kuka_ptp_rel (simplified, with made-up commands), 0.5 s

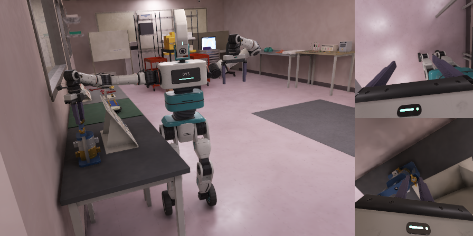R joints 106 79 -86 53 -100 108 93, 374 -690 1062, 0 0 -100, -87 50 0, 31. L joints 152 61 -115 119 129 -103 55, 312 275 1173, 0 0 -100, 0 -100 0, 128. Torso joints 385. Base. Camera 1838 -433 1498, -93 19 -32, 23 97 -7

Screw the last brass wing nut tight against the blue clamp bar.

R: PTP_REL {A1 15.22, A2 -1.03, A3 -9.49, A4 4.12, A5 1.09, A6 7.00, A7 4.31}
L: PTP_REL {A1 0.00, A2 0.02, A3 -0.01, A4 0.08, A5 -0.02, A6 0.04, A7 0.04}
